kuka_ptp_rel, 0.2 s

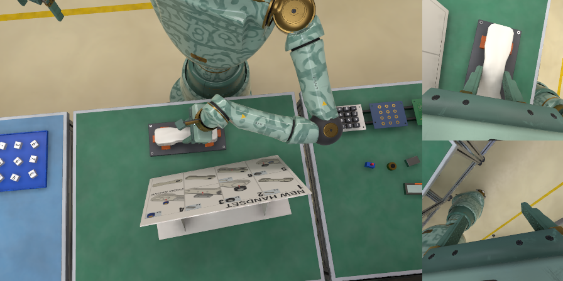R joints 28 133 -17 127 154 -88 43, 296 -414 258, 0 0 -100, 0 -100 0, 110. L joints 66 45 -75 128 82 -82 -137, 411 78 52, 25 -43 -87, -87 -50 0, 41. Torso joints 326. Base. Camera 639 271 1100, -22 -10 -97, -42 91 0

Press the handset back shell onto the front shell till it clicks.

L: GRIP(31.0)
